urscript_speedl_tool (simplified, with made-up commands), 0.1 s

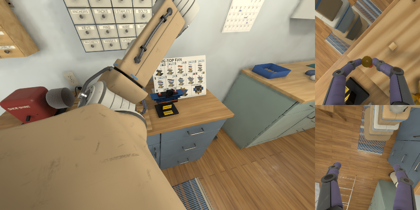R 328 265 -132, 0 100 0, -42 0 91, 126, tips 0 -74 146, 0 74 147. L -108 419 408, -9 97 -24, -88 3 48, 21, tips 0 18 146, 0 -20 147. Base. Head 65 42. Camera 520, 0 67 74, 100 0 0

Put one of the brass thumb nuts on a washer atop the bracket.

right: speedl(in_tool([-0.003, -0.003, 0.001, 0.00, 0.00, 0.00]), a=5)
right: rq_move(0)
right: set_thumb([0.000, 0.000, 0.000])
right: set_index([0.000, 0.000, 0.000])
left: speedl(in_tool([-0.132, -0.074, -0.231, -0.02, 0.12, 0.50]), a=5)
left: rq_move(243)
left: set_thumb([0.000, 0.000, 0.000])
left: set_index([0.000, 0.000, 0.000])
set_base([0.000, 0.000, 0.00])
set_head([0.00, 0.00])
